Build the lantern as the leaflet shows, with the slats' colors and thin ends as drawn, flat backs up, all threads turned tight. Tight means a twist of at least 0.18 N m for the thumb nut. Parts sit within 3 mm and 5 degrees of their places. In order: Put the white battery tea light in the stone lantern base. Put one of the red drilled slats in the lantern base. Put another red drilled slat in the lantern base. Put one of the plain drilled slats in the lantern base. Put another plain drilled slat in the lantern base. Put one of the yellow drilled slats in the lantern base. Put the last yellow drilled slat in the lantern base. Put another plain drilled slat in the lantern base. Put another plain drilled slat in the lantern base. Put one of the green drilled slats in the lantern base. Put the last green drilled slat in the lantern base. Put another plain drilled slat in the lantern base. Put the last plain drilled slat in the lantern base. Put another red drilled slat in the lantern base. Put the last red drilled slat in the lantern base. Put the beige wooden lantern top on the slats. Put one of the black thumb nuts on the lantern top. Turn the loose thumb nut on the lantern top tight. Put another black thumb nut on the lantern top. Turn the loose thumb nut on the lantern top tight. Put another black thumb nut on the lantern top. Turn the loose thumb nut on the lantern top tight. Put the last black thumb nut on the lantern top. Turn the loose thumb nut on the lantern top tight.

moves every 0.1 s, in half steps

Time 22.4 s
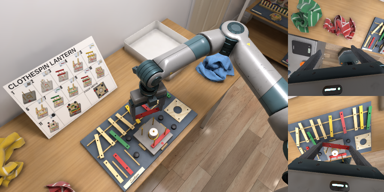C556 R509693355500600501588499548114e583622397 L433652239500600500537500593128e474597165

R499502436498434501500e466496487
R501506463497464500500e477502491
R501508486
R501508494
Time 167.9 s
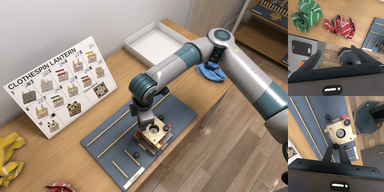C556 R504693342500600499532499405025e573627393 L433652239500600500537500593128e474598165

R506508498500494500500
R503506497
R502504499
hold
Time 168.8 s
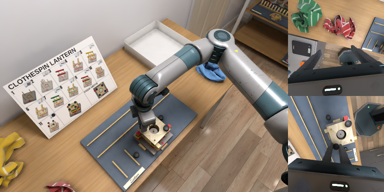C556 R504695342500600499535499406025e573628393 L433652239500600500537500593128e474598165

R502512499
R502514499
R502514499
R502512499
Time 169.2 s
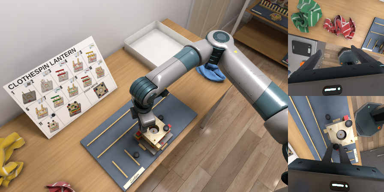C556 R504697342500600499535499406025e573629393 L433652239500600500537500593128e474598165

R502508499500508500500
R503502500500546500500
R503502500500590500500
R503502500502624499500
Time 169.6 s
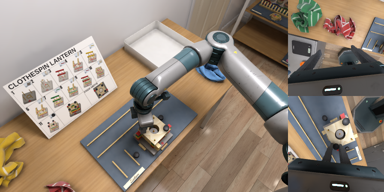C556 R504698342500600500514500401025e573630393 L433652239500600500537500593128e474598165

R503502500502638499500e492500496
R503502500502642499500
R503502500500644500500
R503502500500644500500
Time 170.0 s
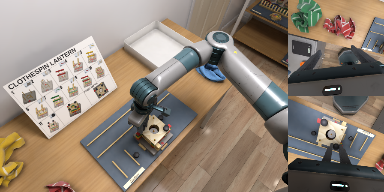C556 R504698342500600500447500415025e573630393 L433652239500600500537500593128e474597165

R503502500500644497500e497502500
R503502500500644497500
R503502500500644497500
R503502500502644499500
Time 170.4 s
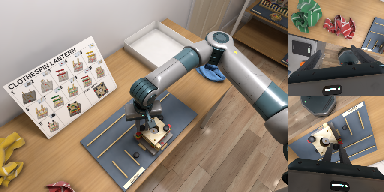C556 R504698342500600499400500493025e573630393 L433652239500600500537500593128e474597165

R503500500502644499500e494498499
R503500500502642499500
R503500500502642499500
R503500500500642497500
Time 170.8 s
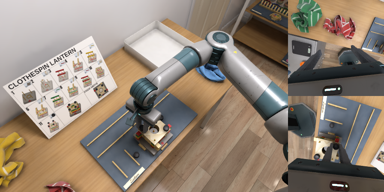C556 R504698342500600500428500569025e573630393 L433652239500600500537500593128e474597165

R503500500500644497500e494500499
R503500500499644498500
R503500500500642500500
R503500500502642499500
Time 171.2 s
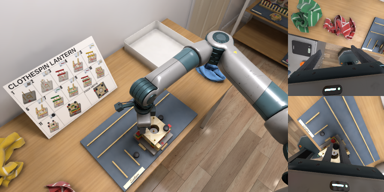C556 R504698342500600499504501600025e573630393 L433652239500600500537500593128e474597165

R503500500502642499500e494500499
R503500500502644499500
R503500500502642499500
R503500500502642499500
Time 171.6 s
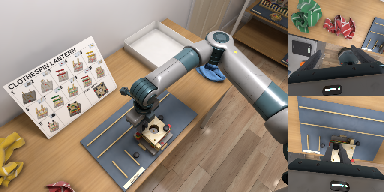C556 R504698342500600499576500565025e573630393 L433652239500600500537500593128e474597165

R503500500500642497500e493500498
R503500500500644497500
R503500500500644497500
R503500500502642499500
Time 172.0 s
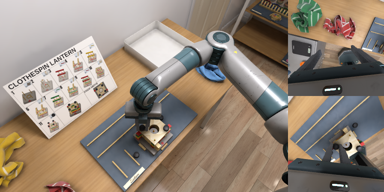C556 R504698342500600499600500497025e573630393 L433652239500600500537500593128e474597165

R503500500502608499500
R503500500500564497500
hold
hold
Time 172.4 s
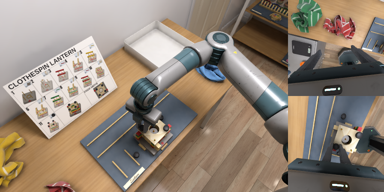C556 R504698342500600499581500442025e573630393 L433652239500600500537500593128e474597165

hold
R503500500500452500510e496498498
R503500500500404500509
R502498499500366500500
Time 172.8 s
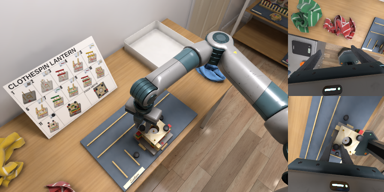C556 R504699342500600499592500460034e573630393 L433652239500600500537500593128e474597165

R502498496500356500500e493498498
R502498496500354500500
R502496499498352501500
R502498499498352501500
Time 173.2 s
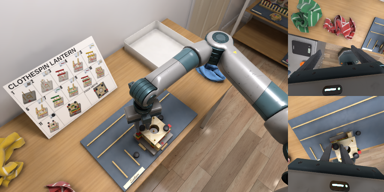C556 R504699342501600500590500543034e573630393 L433652239500600500537500593128e474597165

R503498500498352501500e497500500
R502498499498354501500
R502498499498354501500
R502498499498354501500
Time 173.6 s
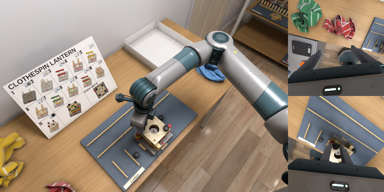C556 R504699342501600499527501596034e573630393 L433652239500600500537500593128e474597165

R502498499500352503500e496500498
R502498499500352503500
R502498499501354502500
R503498497500354500500
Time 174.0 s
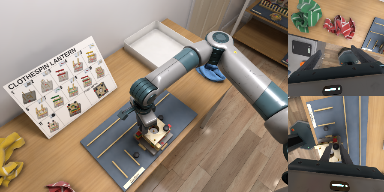C556 R504699342500600499444501583034e573630393 L433652239500600500537500593128e474597165

R502498499500354500500e492500496
R502498499498352501500
R502498499498354501500
R503498500500354500500
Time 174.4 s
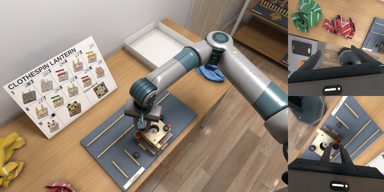C556 R504699342500600499401500512034e573630393 L433652239500600500537500593128e474597165

R503498500500354500500e497498500
R502498499500352500500
R502498499498352501500
R502498499500354500500
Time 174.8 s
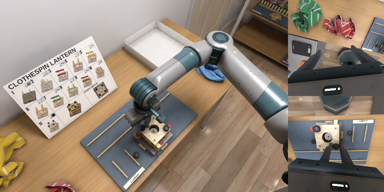C556 R504699342500600500426500432034e573630393 L433652239500600500537500593128e474597165

R502498499500354500500e497500500
R502498499500354500500
R502498499498360501500
R502500499498392501500
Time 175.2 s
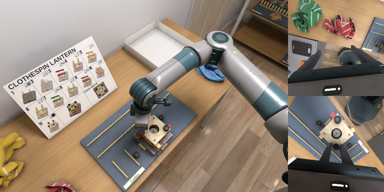C556 R504699342501600500502500400034e573630393 L433652239500600500537500593128e474597165

R502500499500440500466
R502500499501514502500
R502498499502580499500e493496498
R502498499500622500500
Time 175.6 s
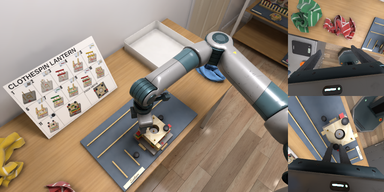C556 R504699342500600499519499402026e573630393 L433652239500600500537500593128e474597165

R502498499502638499500
R502498499502640499500
R503498500502642499500e497498500
R503498500502642499500
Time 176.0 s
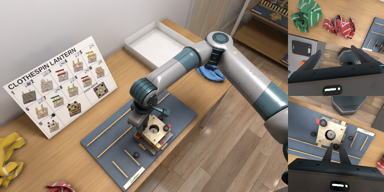C556 R504699342500600499435499424026e573630393 L433652239500600500537500593128e474597165

R503498500502642499500
R503498500502642499500
R503498500502642499500
R503498500500642497500e492498496
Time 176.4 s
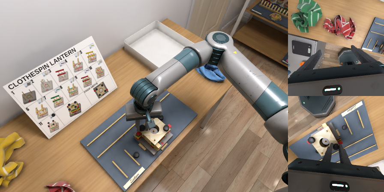C556 R504699342500600499400500496026e573630393 L433652239500600500537500593128e474597165

R503498500500640497500
R503498500500640497500
R503498500500642497500
R504498499500642497500e493498498
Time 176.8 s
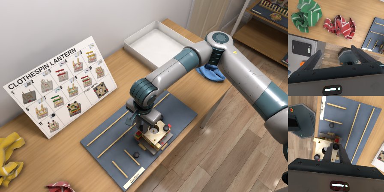C556 R504699342500600500422500563026e573630393 L433652239500600500537500593128e474597165

R504498499502642499500
R504498499500642500500
R504498499500642500500
R504498499502642499500
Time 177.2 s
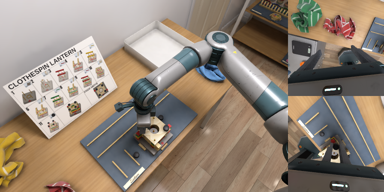C556 R504699342500600500505500600026e573630393 L433652239500600500537500593128e474597165

R504498499500642497500e493498498
R504498499499642498500
R503498497500640497500
R503498497502640499500
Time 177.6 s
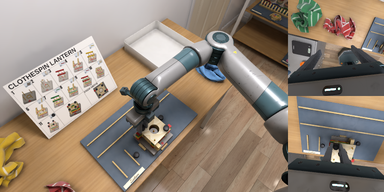C556 R504699342500600499570501571026e573630393 L433652239500600500537500593128e474597165

R503498497502640499500
R503498497502642499500e493496498
R504498499500642497500
R504498499500640497500
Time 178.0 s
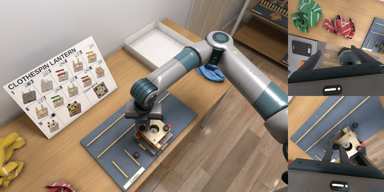C556 R504699342500600500599500487026e573630393 L433652239500600500537500593128e474597165

R504496499500608497500
R503496497500564497500
hold
hold
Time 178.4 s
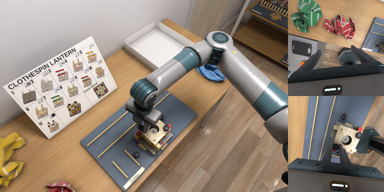C556 R504699342500600500582500443026e573630393 L433652239500600500537500593128e474597165

hold
R502496499500452500510
R502496499498404501509
R502498499498366501500e497498500
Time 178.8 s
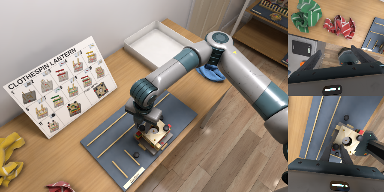C556 R504699342500600500592500461034e573630393 L433652239500600500537500593128e474597165

R503500500500356500500
R503498500500354500500
R502498499500354500500
R502498499500354500500
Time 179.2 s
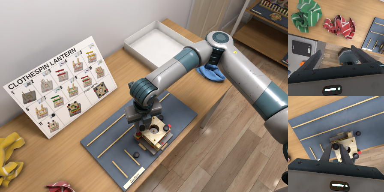C556 R504699342500600500590500543035e573630393 L433652239500600500537500593128e474597165

R502498499498354501500e496500498
R502498499498354501500
R502498499498354501500
R503498497500354500500
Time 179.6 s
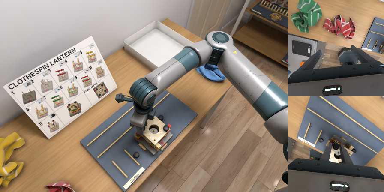C556 R504699342500600499526501596035e573630393 L433652239500600500537500593128e474597165

R502498499500352500500e497502500
R502498499498352501500
R502498499498352501500
R502498499498354501500e497498500
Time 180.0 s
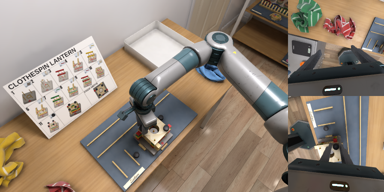C556 R504699342501600499444501583035e573630393 L433652239500600500537500593128e474597165

R503498500498354501500
R502498499498354501500
R502498499500354500500
R502498499501354502500e493498498
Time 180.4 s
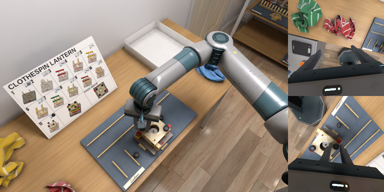C556 R504699342501600499403501522035e573630393 L433652239500600500537500593128e474597165

R502498499501352502500
R502498499498352501500
R504498499500352500500
R503498500500354500500
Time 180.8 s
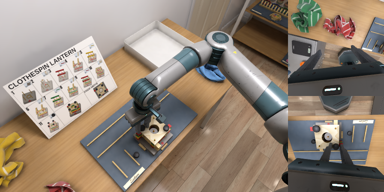C556 R504699342500600500427500432035e573630393 L433652239500600500537500593128e474597165

R502498499500354500500e494496499
R502498499498354501500
R502498499498360501500
R503500497500394500500
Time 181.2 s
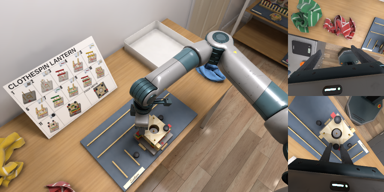C556 R504699342500600499502499400035e573630393 L433652239500600500537500593128e474597165

R502500499500440500466
R502500499500514500500
R502498499500578500500
R502498499502622499500e494496499
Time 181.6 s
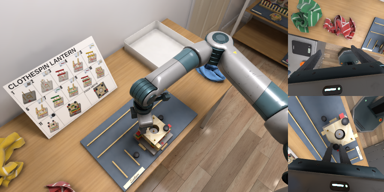C556 R504699342500600499511499401026e573630393 L433652239500600500537500593128e474597165

R502498499502638499500
R502498499502642499500
R502498499502642499500
R503498500502642499500
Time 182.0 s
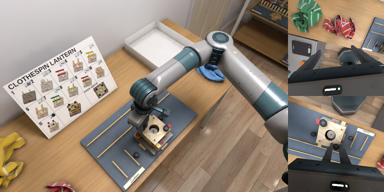C556 R504699342500600499435500424026e573630393 L433652239500600500537500593128e474597165

R503498500502642499500e497498500
R503498500502642499500
R503498500502642499500
R503498500502640499500
